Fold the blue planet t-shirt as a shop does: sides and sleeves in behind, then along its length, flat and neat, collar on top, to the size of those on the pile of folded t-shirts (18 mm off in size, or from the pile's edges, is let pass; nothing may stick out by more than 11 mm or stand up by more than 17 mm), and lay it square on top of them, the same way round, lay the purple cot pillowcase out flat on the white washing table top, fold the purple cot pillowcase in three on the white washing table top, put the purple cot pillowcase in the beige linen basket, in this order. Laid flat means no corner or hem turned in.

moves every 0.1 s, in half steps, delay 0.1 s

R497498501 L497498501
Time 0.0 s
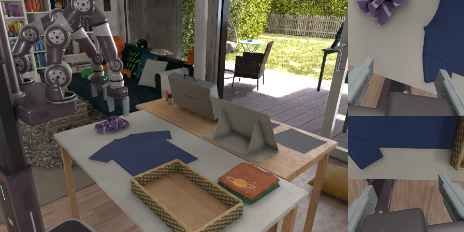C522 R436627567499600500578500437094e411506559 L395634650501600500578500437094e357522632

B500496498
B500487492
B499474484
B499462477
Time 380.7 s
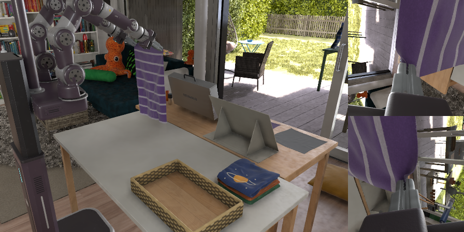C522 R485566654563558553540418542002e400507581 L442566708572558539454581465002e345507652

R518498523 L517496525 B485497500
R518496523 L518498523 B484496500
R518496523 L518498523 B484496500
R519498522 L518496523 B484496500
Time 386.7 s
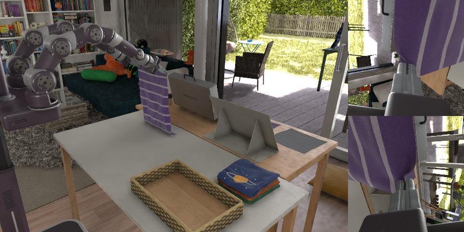C522 R488601657561556557540417539002e408536582 L445601711568556547453583470002e355537648

R461542468495500504500 L459542467496500507500
R463546469495500504500 L461544468496500507500
R463544469496500507500 L463544469497500505500
R463546469496500507500 L463544469495500504500
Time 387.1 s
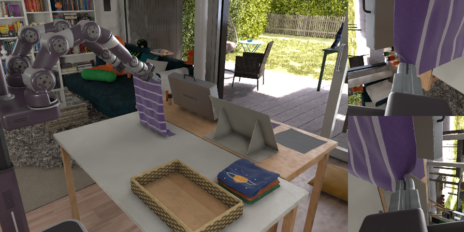C522 R480611650558559555543420541002e406533581 L437611704566560545450580467002e352536646

R463544469494500506500 L461544468494500506500
R460544470494500506500 L461544468496500507500
R460544470496498507500 L461544468496500507500
R463544469497498505500 L463544469496500507500
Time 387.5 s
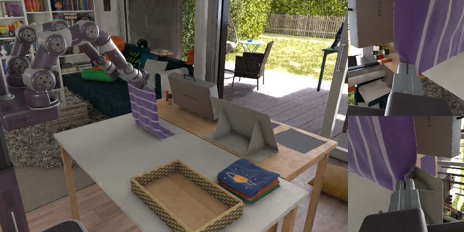C522 R471621644556564553546423544002e405533580 L429621697564564543447577465002e350536644

R463544469495500504500 L463546469496500507500
R463546469494500506500 L463544469495500504500
R463546469496500507500 L461544468494500506500
R463546469496500507500 L461544468496500507500
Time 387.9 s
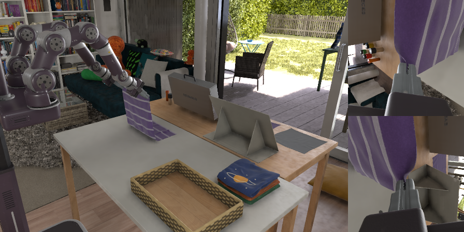C522 R463631637553568551549426547002e404535580 L420631691561568541444573462002e350538644

R461546468494500506500 L463544469496500507500
R461544468494500506500 L461544468496500507500
R463544469496500507500 L460546470494500506500
R463544469496500507500 L461544471494502506500
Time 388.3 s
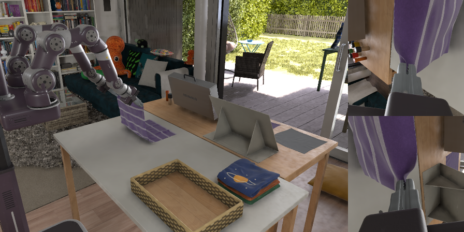C522 R455642631550572549552430549002e404538580 L412642684558572539440569460002e350540643

R463546469494500506500 L461544468496502507500
R461546468493500507500 L461544468496500507500
R463544469496500507500 L461544468494500506500
R463544469496500507500 L461546468494500506500
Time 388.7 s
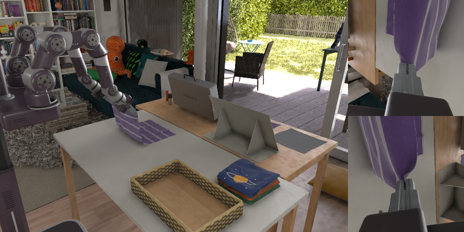C522 R447652624546576546556435552002e405542581 L404652677554576535437565457002e350544643

R463544469496500507500 L461544471496500507500
R461546468494498506500 L461544471496500507500
R461546471494498506500 L463544469496500507500
R461546471496500507500 L461544468494500506500
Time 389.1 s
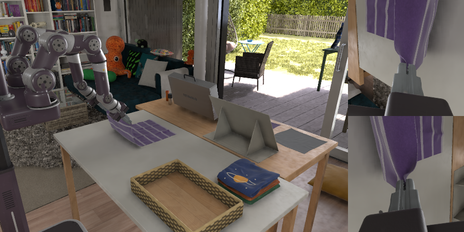C522 R439663617542580543558440555002e405548583 L396662671551580532434560455002e352549643

R463544469496500507500 L461544468494500506500
R461544468494500506500 L461544468496500507500
R463544469494500506500 L463544469496500507500
R463546469496500507500 L463544469494500506500
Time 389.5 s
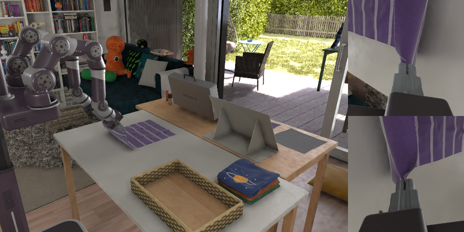C522 R431673611538583540561445557002e406555584 L388673664547583529431555453002e353556643

R463546469496500507500 L463544469495502504500
R463546469497500505500 L461544471496502507500e517538506
R463544469497500505500 L461542471496500507500e520538506
R461544468494498506500e503542511 L461544468495500504500
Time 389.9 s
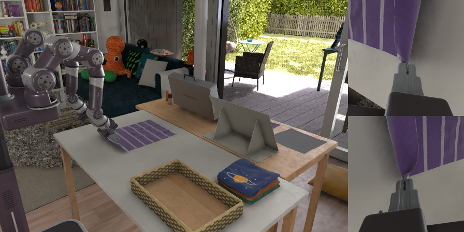C522 R423684604535586538563449558002e406564586 L380683658544586526429551452002e355564644

R461544468494498506500 L461542468495500504500
R461542468497500505500 L459540467496500507500
R457540466496500507500 L459540467496500507500
R457538466496500507500 L457538466494500506500
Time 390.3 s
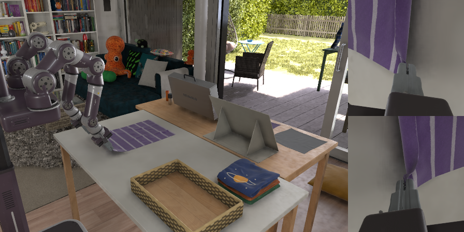C522 R414694598531589535565454561002e406574588 L371693651540589523427546450002e357573643

R459530467497500505500 L459528467
R463520469498500503500 L461518468498500503500
R468510475498500503500 L467512474498500503500
R475504480 L477506481
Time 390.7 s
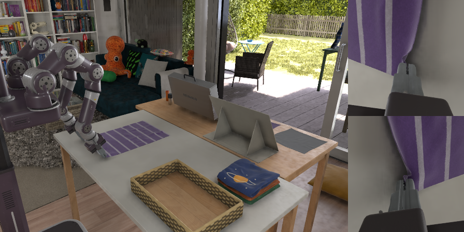C522 R406700591527590533566457562002e403581588 L363699644537590521425543449002e356580641

R488502490 L486502489497502501500
hold
R498500499
hold
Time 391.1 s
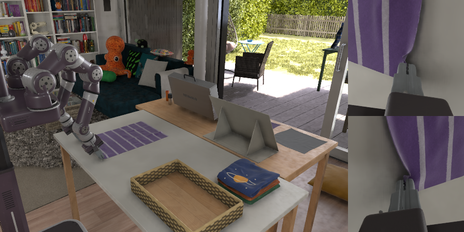C522 R404700589527591533567458562002e402583588 L361700643537591519425542449002e356582640

hold
R499496497499500502510 L498498499499498502510
R498494496496500502520 L497496498500498504520
R498496496492500505500 L497494498497500508500
R496498495491500506500 L493496496494500510500
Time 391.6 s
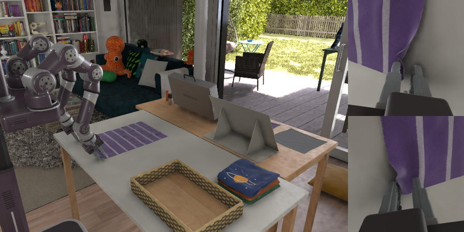C522 R404700589526592531567460563022e403581588 L360699642535592519424540448022e357580640

R489498491488500511500 L488498493490500515500
R481500486482500517504 L481502486489500521504
R474502481479500518500 L475502480488500523500
R473502479480500516505 L473500479489500521505
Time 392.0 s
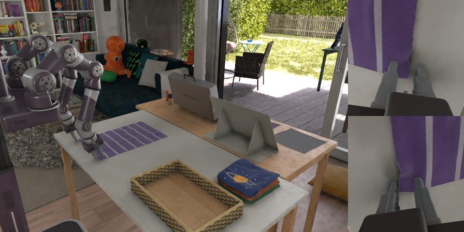C522 R401700587518596522570472566026e403578589 L358699641525596513421528446026e358577640

R478494482485500512500 L477494481489500517500
R484484488489500510505 L485486486492500514505
R489476491491500506500 L491476492495500508500
R495470497495498504503 L495470497497500505503
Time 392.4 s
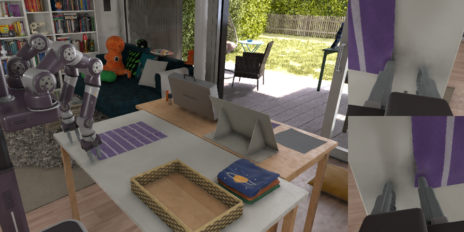C522 R397699583508599511572487568036e403575591 L353698637512599506418513445036e359574640

R498468499 L498468499
R500470500499500502504 L502468501499500502504
R502470501 L503470502
R503470502497500501503 L503470502501500503503
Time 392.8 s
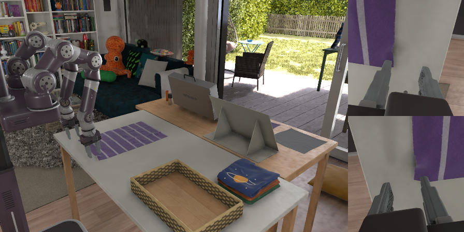C522 R396692583506599508572490569043e402567591 L353691637509599504417510444043e359566640

R505470503 L503470502
R504470505500500500503 L505470503500500500503
R504472505 L506472506
R507476504 L506476506
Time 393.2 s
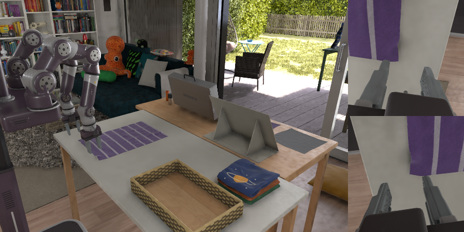C522 R397685584506600507572491569049e402560590 L354685638508600504417509444049e358559639

R507482504 L505482503499500502500
R505486503 L503486502
R502492501 L503492502
hold
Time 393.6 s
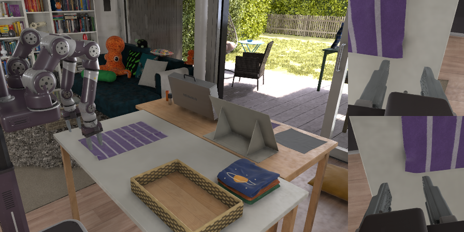C522 R399681585506600508572491569049e402555588 L356681639508600504417508444049e357555639

hold
hold
R500500500501502498500 L500502500
R501502503504502498496 L503504502500498500496
R501504506507502497500 L506506506499496502500
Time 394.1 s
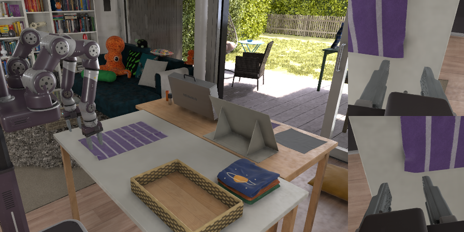C522 R399681585506600508572490569049e401555588 L356681639507600504417508444049e357555640

R505504508509502494496 L507508507499494502492
R505506508510504492500 L509510508499494502500
R505506508513504491497 L511510509499494502497
R505506508513504491500 L509508508499494502500
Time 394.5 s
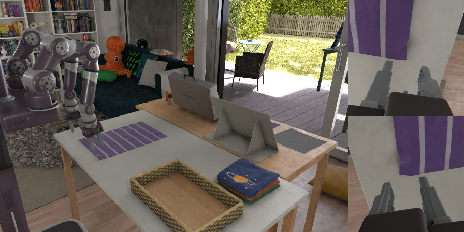C522 R400682587510599513573483566041e401558589 L358683641506600503419507441041e358557641

R506506506510504492500 L507508507499494502500
R504504505508502495500 L506506506
R501502503505502496500 L505504503500498500500
R500500500
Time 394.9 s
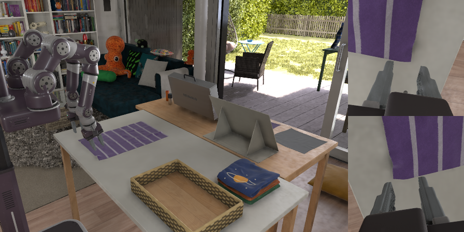C522 R402684589516597521574475563038e401561588 L360685643504600502422505438038e358559642

hold
hold
R497506498498500503497 L497506498500500500497
R495516497494500506496 L495516497
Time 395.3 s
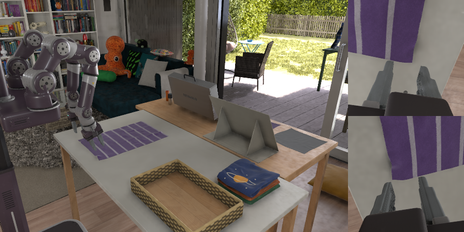C522 R402684589517596521574473562038e401561589 L360685643505600502422505438038e359559642

R493526496489502507500 L495524497
R492534495485504509500 L493530496501500503500
R490540494483504513500 L493536496
R490542494482504514500 L494538494
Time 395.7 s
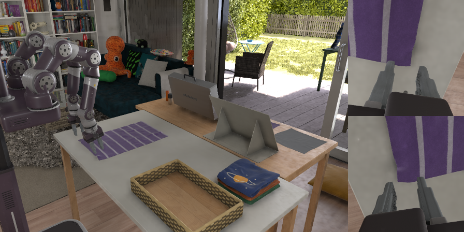C522 R401690588512598513576482563034e401565591 L359691642503600502422504437035e360564642

R495540497486502510500 L496538495500500500497
R498536496493500507500 L497534498
R498528496 L498524499500500500500
R498518499499500502500 L498516499
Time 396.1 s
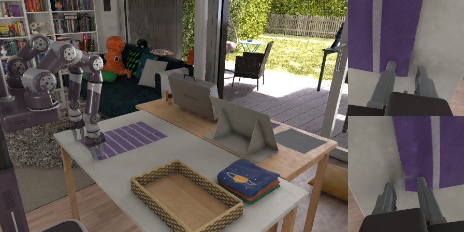C522 R399700587503600503578496563034e403575593 L359700642503600502422503438032e362574643

R498508499 L498508499
hold
hold
hold
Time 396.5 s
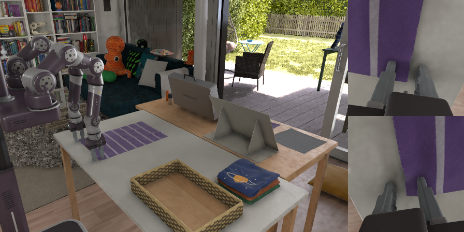C522 R399702587503600502578497563034e403576593 L359701642503600503422504438032e362575643

R501502498
R503502495 L497502501
R505502492
R505502492 L497502501
R504502493
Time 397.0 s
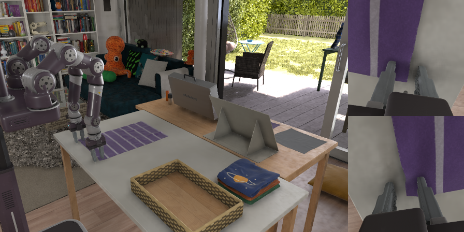C522 R400702587502600502578497563034e404576593 L359701642503600502422504438032e361575643

hold
hold
hold
R503502499502500497490 L502502501501500498492
R506502501503500495481 L504502505504500498483
